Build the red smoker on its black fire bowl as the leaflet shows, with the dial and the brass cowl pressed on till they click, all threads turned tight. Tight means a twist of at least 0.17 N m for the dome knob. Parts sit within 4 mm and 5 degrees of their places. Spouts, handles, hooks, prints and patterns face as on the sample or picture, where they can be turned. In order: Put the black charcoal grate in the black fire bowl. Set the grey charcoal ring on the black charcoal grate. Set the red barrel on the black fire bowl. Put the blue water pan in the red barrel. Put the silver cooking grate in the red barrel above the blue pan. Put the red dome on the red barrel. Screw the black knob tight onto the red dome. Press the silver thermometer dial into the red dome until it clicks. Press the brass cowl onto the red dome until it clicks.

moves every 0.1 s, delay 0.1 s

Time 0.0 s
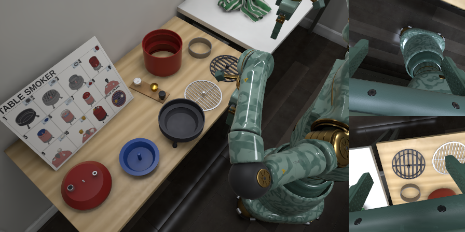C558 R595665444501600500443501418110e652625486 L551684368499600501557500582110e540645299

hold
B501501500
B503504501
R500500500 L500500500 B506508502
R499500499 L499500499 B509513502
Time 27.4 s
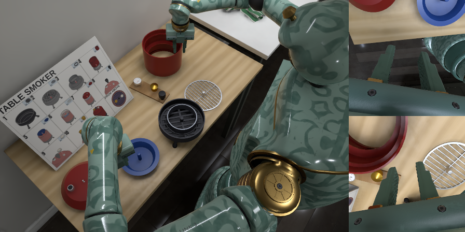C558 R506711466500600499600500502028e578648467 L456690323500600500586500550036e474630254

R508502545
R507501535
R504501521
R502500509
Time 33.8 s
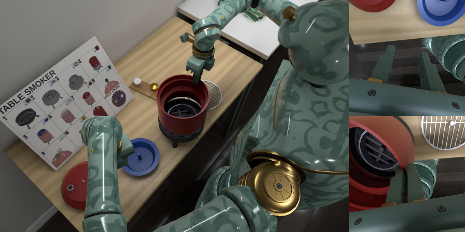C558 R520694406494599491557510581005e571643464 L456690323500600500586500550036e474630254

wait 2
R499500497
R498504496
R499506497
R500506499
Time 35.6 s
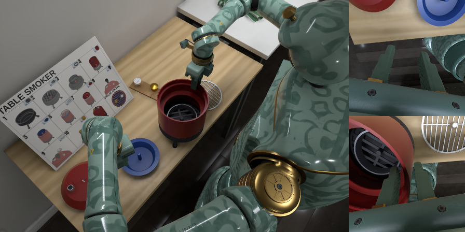C558 R520700405494600492557510582022e571647464 L456690323500600500586500550036e474630254

R501494500500500500500 L501504503
R501483500501500499500 L503512509
R504475507502497499514 L505523517
R509472520502494499500 L507533524
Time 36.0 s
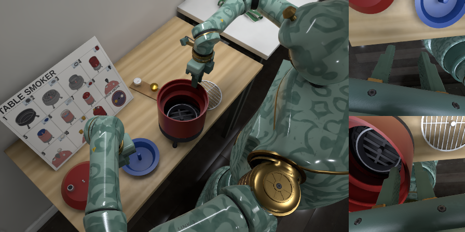C558 R520694406495600493556508583022e571643464 L457696327500600500586500550036e473632258

R514484533503491498500 L509538528
R517506540503489498500 L510539529
R516525540503489499500 L510539530
R515535536503489499500 L509540530
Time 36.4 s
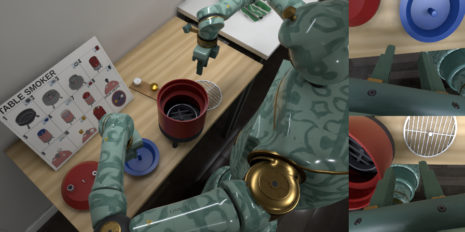C558 R526693420498600496545505589036e581639468 L460710338500600499586500551036e469638267

R514540531503489499500 L509539528
R513543528503489499500 L509537527e498519530
R512544527502489499500 L508530523
R511542525501489500500 L505521516
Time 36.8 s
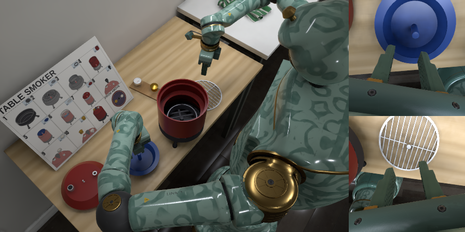C558 R532714435500600499527501596036e594645471 L464728351500600499586500551036e467649284

R509534520501491500500 L503512508
R507524513501494500500 L501504503
R504513507
R502504503500499501500
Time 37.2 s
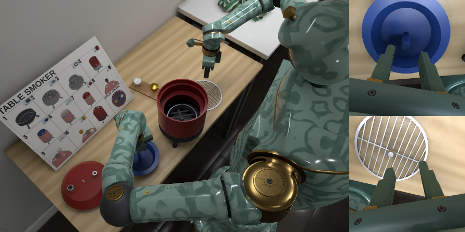C558 R535725441501600500517500598036e598649471 L464731353500600500586500551036e468651286

hold
R500499499
hold
L499504500
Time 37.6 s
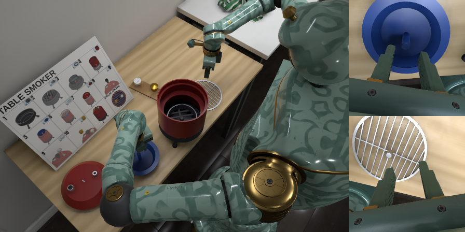C558 R536725441500600500517500599036e599649471 L464731353500600500586500551036e468651286

L498512501
L498519501
L499522500
L500521499
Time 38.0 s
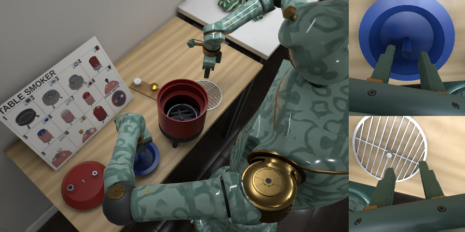C558 R536725441500600500517500599036e599649471 L463739353500600500586500551036e469656288

L501518500
L500512500
hold
L500500500
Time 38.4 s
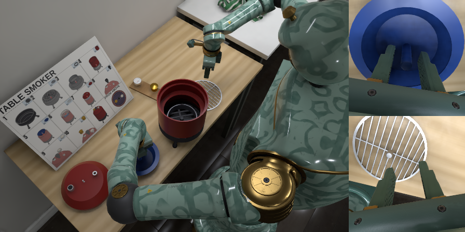C558 R535725441500600500517500599036e599649471 L463744353500600500586500551036e470659289

L500499500501500500464
hold
L501500499500500500500
hold
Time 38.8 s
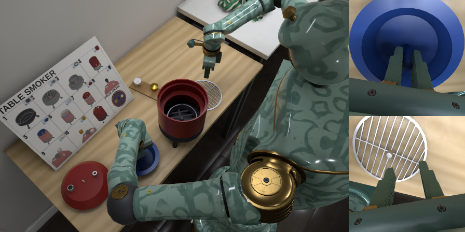C558 R536725441500600500517500599036e599649471 L463744354500600500586500551013e470659288

hold
L500500500
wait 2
L500487499500501500500
L500472499500502500500
L500457499500503500500
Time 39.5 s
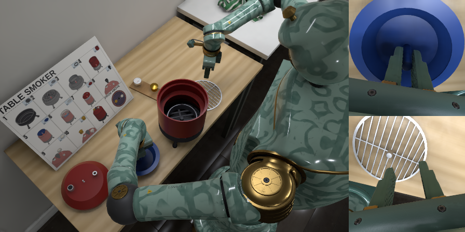C558 R535725441500600500517500599036e599649471 L463742353500600500587500550014e469658288

L501447499500504500500
L501442498499504500500
L502442498499504499500
L503442499500505499500
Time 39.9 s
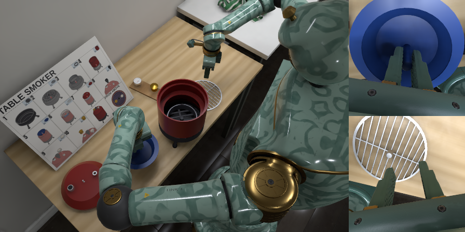C558 R536725441500600500517500599036e599649471 L464718353499600500589501545014e467643283

L504442500500505500500
L509442503500504500500
L514444507500504500500
L524453515499505500500
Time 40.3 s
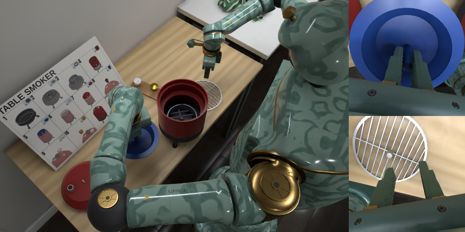C558 R535725441500600500517500599036e599649471 L466697353500600501592500539014e467632281

L533463522499505500500
L540479529500505500500
L544493533500505499500
L545503534500504499500
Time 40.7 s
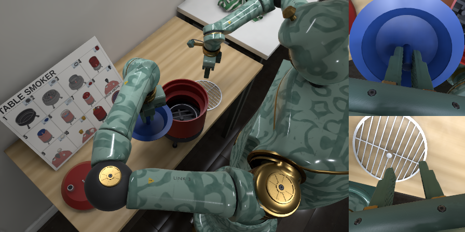C558 R536725441500600500517500599036e599649471 L482681363499600500595501532014e468620295

L542508532501504499500
L532509524501503500500
L521506516501502500500
L510503508
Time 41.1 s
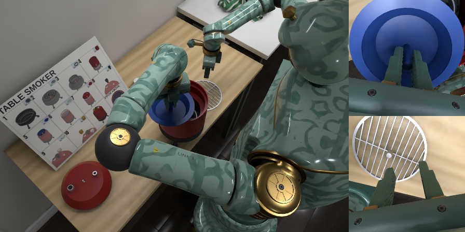C558 R536725441500600500517500599036e598649471 L496684374499600500596501527014e470620308

hold
hold
hold
L504502506
